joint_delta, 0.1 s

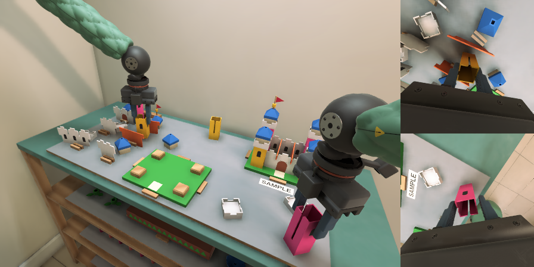R joints 38 70 -69 107 -116 68 89, 600 -480 104, 0 0 -100, -76 -65 0, 53. L joints 83 25 -123 88 83 -54 92, 770 85 91, 0 0 -100, 42 -91 0, 36. Torso joints 913. Base. Camera 258 -397 441, 78 37 -51, 46 -89 5

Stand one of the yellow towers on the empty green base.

R500501500501500500500500 L531505503537510482508498 B500500500
